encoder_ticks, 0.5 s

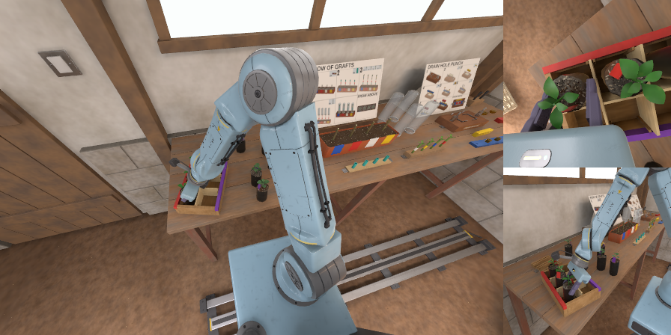R joints -14 26 25 129 100 8 44, 415 316 87, 21 51 -83, 93 -38 1, 47. Torso joints 451. Camera 15 167 634, 62 -15 -77, -23 -97 0
1888,2344,2338,3514,3185,2136,2551,47,451

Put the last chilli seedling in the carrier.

1889,2346,2339,3515,3209,2136,2526,62,451
